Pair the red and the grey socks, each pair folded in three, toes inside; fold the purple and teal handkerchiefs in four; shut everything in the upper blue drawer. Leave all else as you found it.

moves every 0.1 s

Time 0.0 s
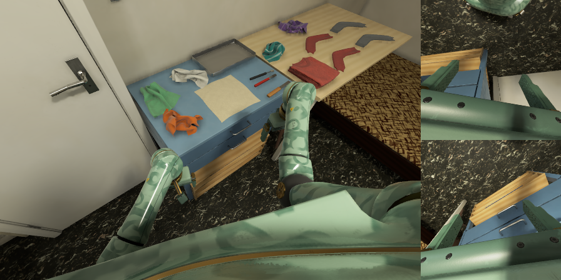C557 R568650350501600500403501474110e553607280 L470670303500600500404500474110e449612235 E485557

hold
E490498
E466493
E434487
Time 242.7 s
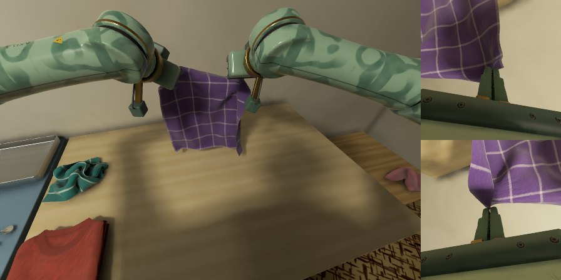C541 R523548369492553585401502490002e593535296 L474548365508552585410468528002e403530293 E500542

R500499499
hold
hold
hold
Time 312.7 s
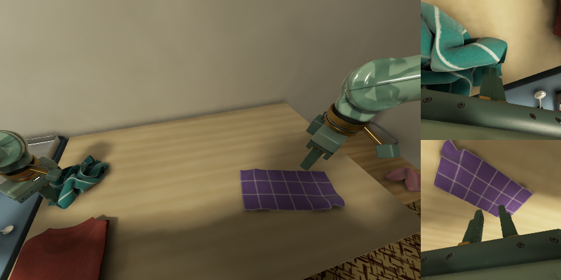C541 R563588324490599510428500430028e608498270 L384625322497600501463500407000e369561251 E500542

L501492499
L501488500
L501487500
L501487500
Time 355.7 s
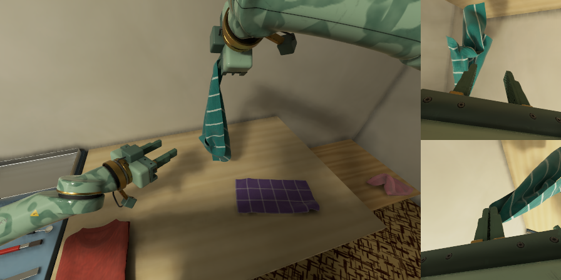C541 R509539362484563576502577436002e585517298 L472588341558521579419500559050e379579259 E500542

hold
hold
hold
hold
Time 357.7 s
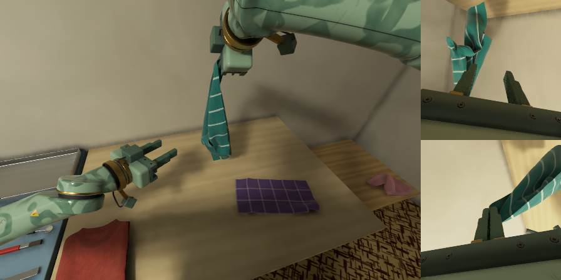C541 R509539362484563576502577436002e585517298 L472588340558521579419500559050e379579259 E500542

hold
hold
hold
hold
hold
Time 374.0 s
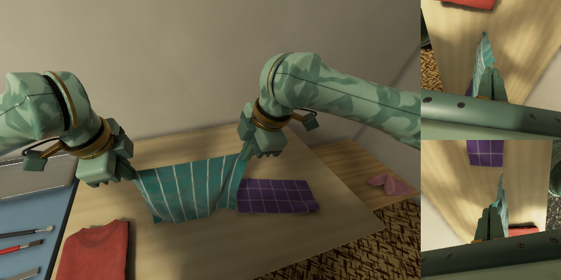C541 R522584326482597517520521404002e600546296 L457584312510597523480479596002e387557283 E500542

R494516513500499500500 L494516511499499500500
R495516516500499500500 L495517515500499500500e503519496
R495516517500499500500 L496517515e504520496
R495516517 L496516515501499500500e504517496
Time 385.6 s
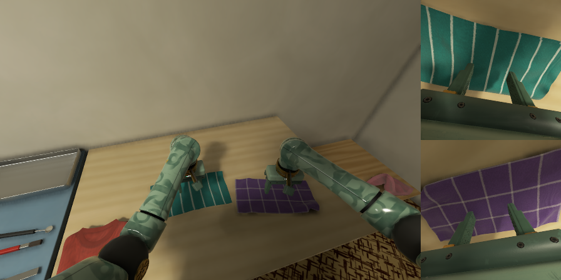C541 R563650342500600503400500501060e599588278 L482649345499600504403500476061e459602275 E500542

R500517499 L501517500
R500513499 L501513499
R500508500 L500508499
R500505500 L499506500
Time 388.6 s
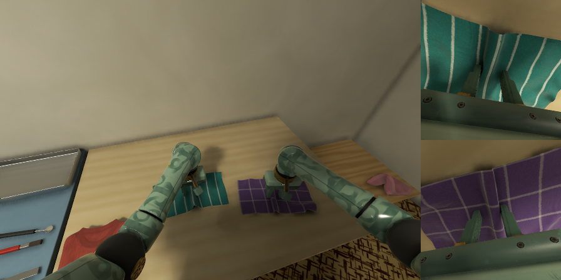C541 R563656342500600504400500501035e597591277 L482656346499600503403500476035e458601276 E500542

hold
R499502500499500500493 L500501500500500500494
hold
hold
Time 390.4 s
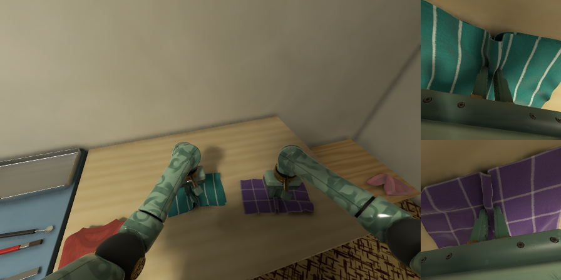C541 R563656342500600503400500501012e597591278 L482656346499600503403500476013e458601276 E500542

hold
R500502499
hold
R500502499500500500495 L500501500501500500494
hold
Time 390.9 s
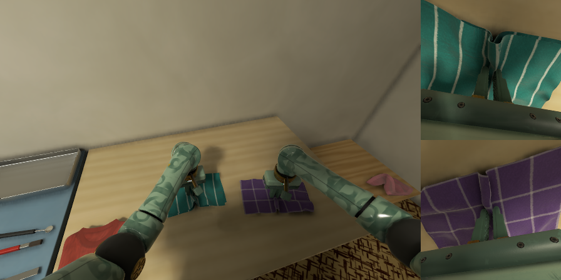C541 R563656342500600504400500501009e597591277 L482656346499600504403500476010e458602276 E500542

L500502500500500500495
L500502500500500500495
R501503500 L500501500500500500495
hold
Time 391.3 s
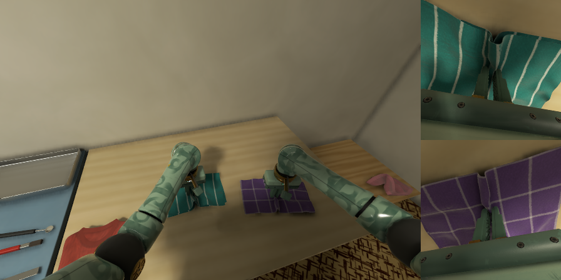C541 R562655343499600504400499501006e597591278 L482656346499600504403500476010e458602276 E500542

hold
R501504499500500499490
hold
hold
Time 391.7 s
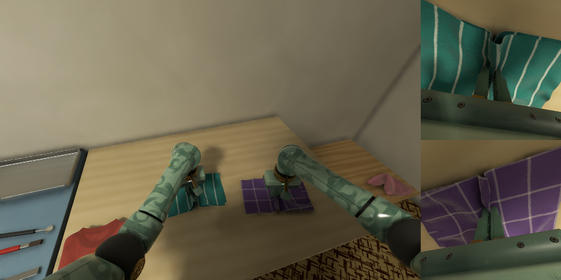C541 R562655343500600504400500501003e597591278 L482656346499600504403500476010e458602276 E500542

Le493500503
Le483499507
Le478497510
Le477495511
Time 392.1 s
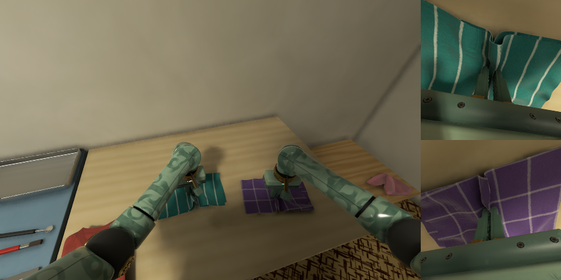C541 R562655343500600504400500501003e597591278 L482656346499600504403500476010e452601278 E500542

Le477493512
L500502499e477491513
Le478488514
Le481486514
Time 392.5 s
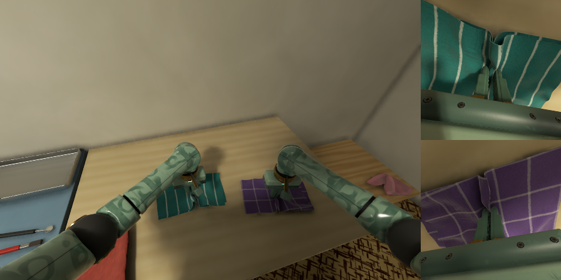C541 R562655343500600504400500501003e597591278 L482656346499600505403500476010e442597284 E500542

L499502500e483485514
Le484483515
R501502499 L499501499499500500500e486483514
R501497500 L498496499e490488509
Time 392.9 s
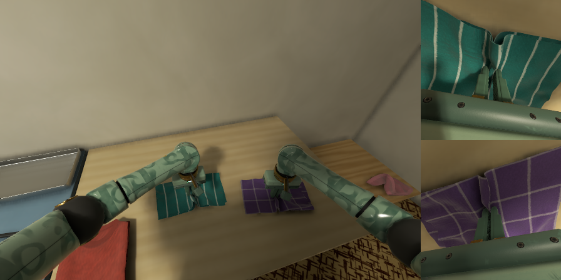C541 R562655342500600504400500501003e597591277 L482656345499600504403500476010e436590290 E500542

R501491500 L498489499e493493505
R501485499 L500484499
R500483499 L500483499
R500484500 L500483500
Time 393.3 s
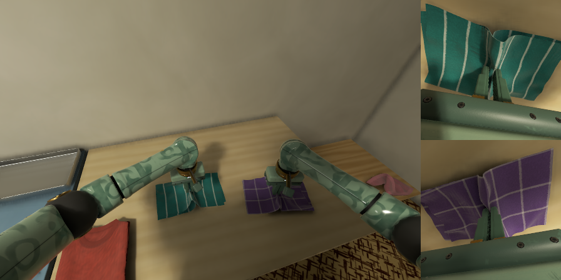C541 R563649342500600504400500501003e599589278 L482649345499600504403500476010e432588291 E500542

R500484500 L500483500
R500481500 L500480500
R500476500 L499476499
R500474499 L499475499
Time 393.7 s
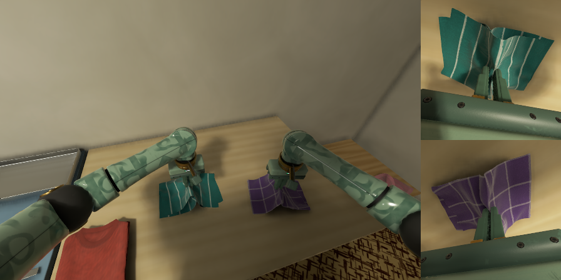C541 R563641342500600504400500501003e601586279 L482641345499600504403500476010e430585293 E500542

R500474499 L499475499
R500475500 L499475499
R500475500 L499474499
R500475500 L500474498
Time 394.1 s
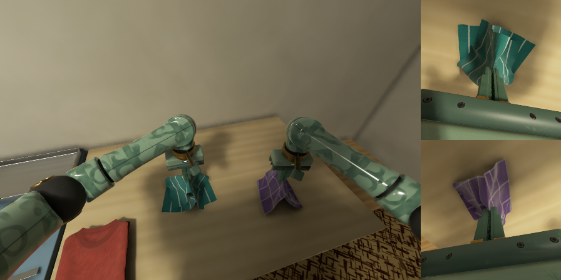C541 R563629342500600504400500501003e604581281 L481628345499600504403500476002e428580295 E500542

R500474499 L499474498
R497476496 L496476495500501500500
R493477494 L492478492501502501500
R492477494 L490478490502503501500
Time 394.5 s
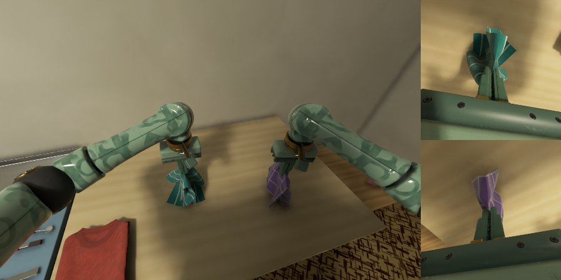C541 R561618341500600504400500501003e606575283 L479618343499600506402500478002e423575297 E500542

R493477494 L490478490502503501500
R493477493 L491477490502503500500
R492477493 L491477490502503500500
R492477493e500489506 L491477490501503501500
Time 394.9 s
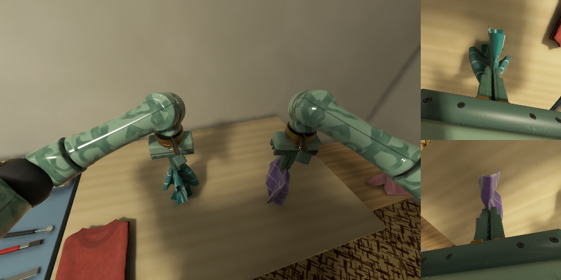C541 R557608338500600504400500501003e607569285 L475608338499600510402501483002e416570297 E500542

R493479494 L491479491501502501500
R496487497 L494488494
L498496498500501500500
hold
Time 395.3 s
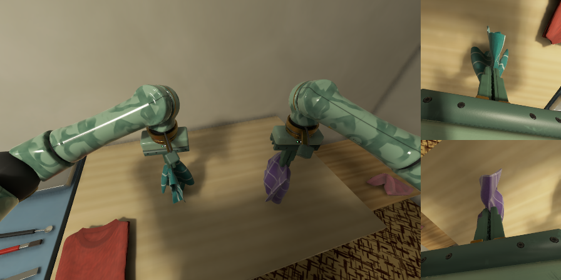C541 R556603337500600504400500501003e607566287 L473603336499599511401500485002e412565297 E500542

hold
hold
hold
hold
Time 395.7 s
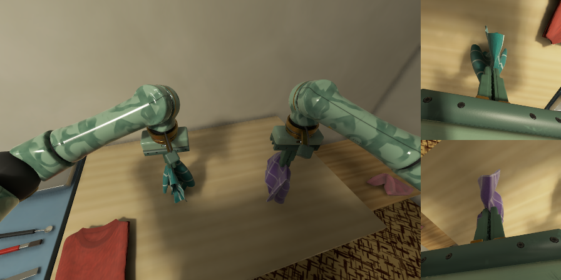C541 R556603337500600504400500501003e607566287 L473603336499599510401500485002e412565297 E500542

hold
hold
hold
hold
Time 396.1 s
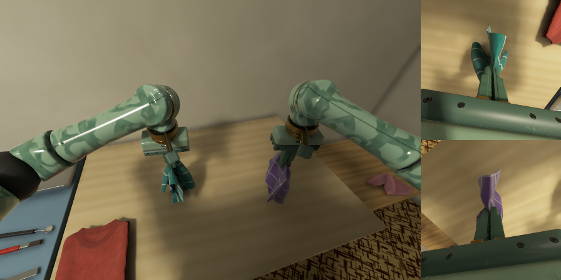C541 R556603337500600504400500501003e607566287 L473603336499599510401500485002e412565297 E500542

hold
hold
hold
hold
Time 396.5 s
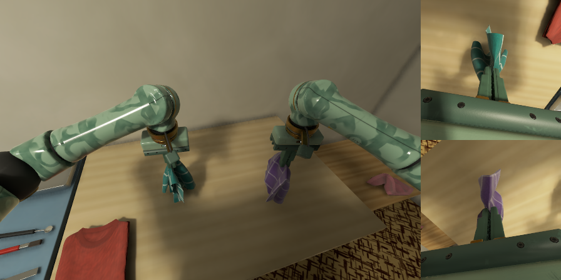C541 R556603337500600504400500501003e607566287 L473603336499599510401500485002e412565297 E500542

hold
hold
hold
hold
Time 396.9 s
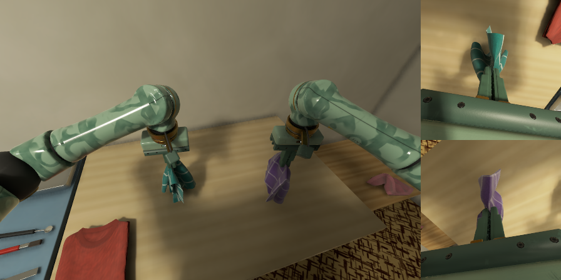C541 R556603337500600504400500501003e607566287 L473603336499599510401500485002e412565297 E500542

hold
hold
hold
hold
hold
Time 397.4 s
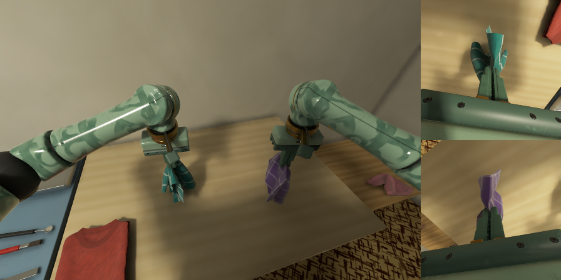C541 R556603337500600504400500501003e607566287 L473603336499599510401500485002e412565297 E500542

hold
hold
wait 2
R492504496500500506500 L509503506500499494500e506513497
R484508492499500512500 L519508512501499489500
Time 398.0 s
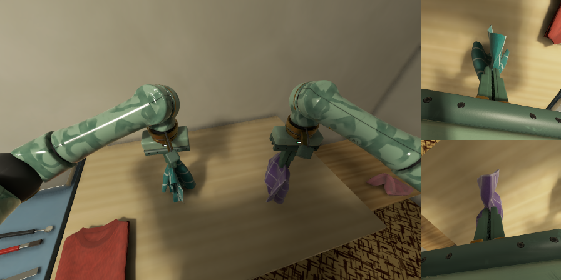C541 R555604336497600503400497501003e607567286 L475604338502599510401504484002e413568297 E500542

R483509491499500513500 L522510514501499487500
R483509491499500513500 L522509515501499486500
R482509491500500514500 L522509515501499486500
R482509491500500514500 L522509515501499486500
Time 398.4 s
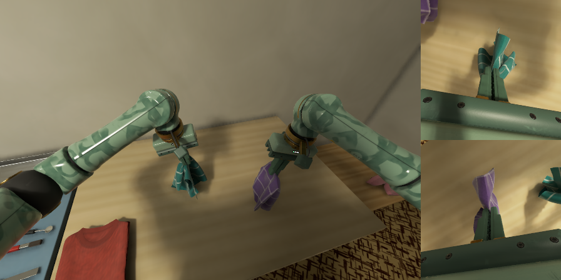C541 R547609332477597502403477501003e608575281 L484609344521597511404523482002e419577295 E500542

R483509491499500513500 L522509515502499486500
R483509491499500513500 L522509515502499486500
R483508491500499514500e498521485 L522508515501498486500
R483508491500499514500e497522484 L523508515501498486500
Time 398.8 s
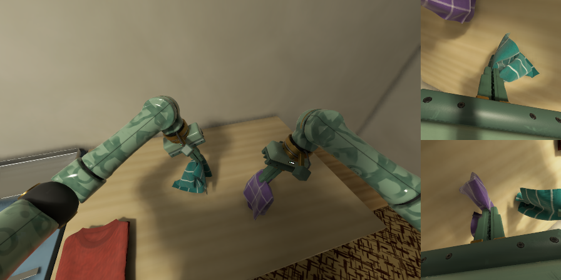C541 R539613329458591501409458500003e608583275 L494613351540591512411542481002e425583293 E500542

R483508491499500514500 L523508515502499486500
R484509492499500514500 L519508514502499486500
R494513495500500514500 L508513507503499485500
R506517498500500514500 L496517500504500485500
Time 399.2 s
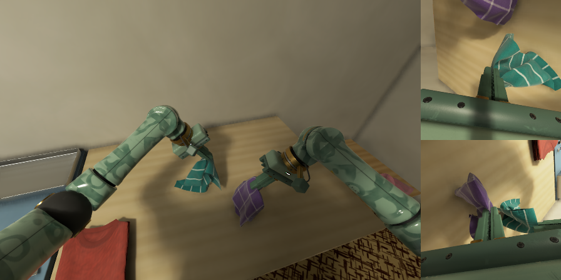C541 R534617326440580500420440500003e607591268 L501618356558580514422560481002e429589290 E500542

R511519499500500515500 L490518497504500485500
R512519499500501514500 L489518497504500486500
R515519499500501510500 L485519496503499490500
R517517500500500505500 L483517495502499495500
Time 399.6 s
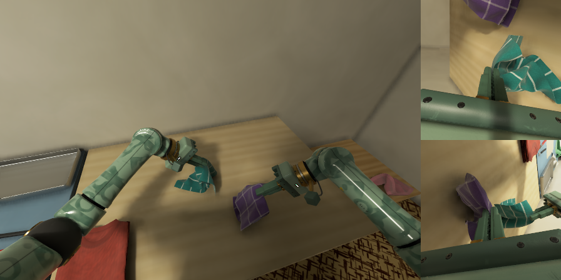C541 R539626326425566500434425501003e608597259 L496626355572567518435575484002e424598281 E500542

R518517500500500503500 L482517495501500497500
R519517499500500503500 L482517495500500497500
R519516499500501503500e499505491 L481517495500500497500e495509487
R519516499500500502500 L482516495501500497500
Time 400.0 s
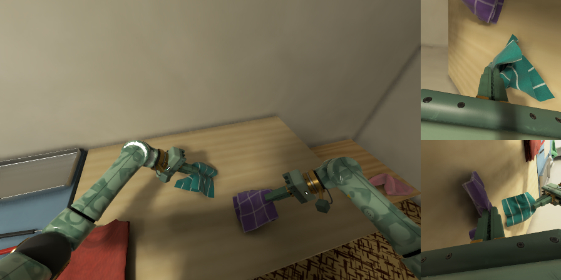C541 R548633325422562501438422501003e608598255 L487633353575563519439578485002e420601275 E500542

R518516500500500501500 L483516495
R519515500 L482515495
R519515500 L482514495
R519515499 L481515495
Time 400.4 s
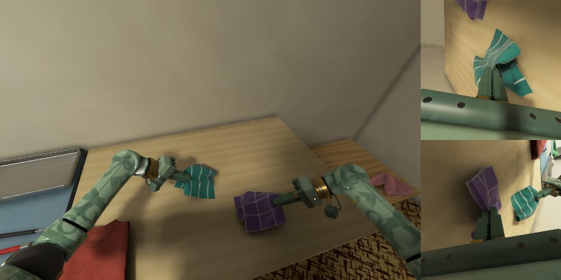C541 R556640325421561500439421501003e608599254 L479640351576562519440579485002e417603271 E500542

R518514499 L481515495
R518514500 L482515495
R519513500501500499500 L482512495
R520511500501500498500 L481510495499500502500
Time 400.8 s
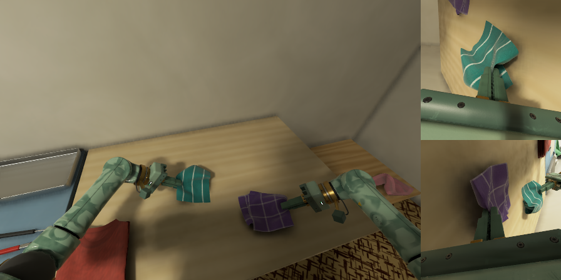C541 R564647325421562501438421500003e608598254 L471646349576562519440579485002e415604268 E500542

R520510500500500497500 L481510494499500503500
R518508500500500497500 L482510495
R511505499 L489506497500500501500
L496501499
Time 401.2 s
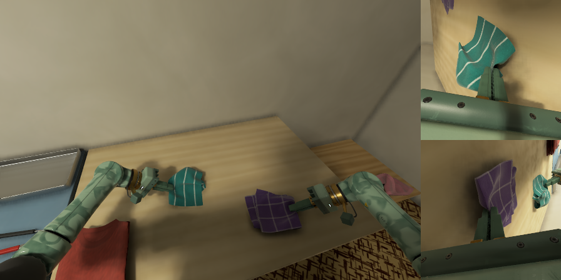C541 R571650325423564501436423500003e609597255 L464650347575564519438577484002e412604266 E500542

hold
hold
R500499500500500500510
R501499500500500500517
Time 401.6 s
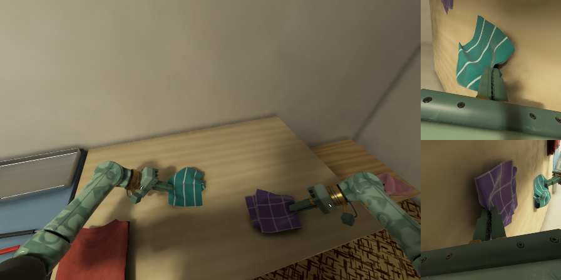C541 R572650325423564501436423500018e609597255 L464650347574564519438577485002e412604266 E500542

R502499500
R503498500
R507498500
R512499499
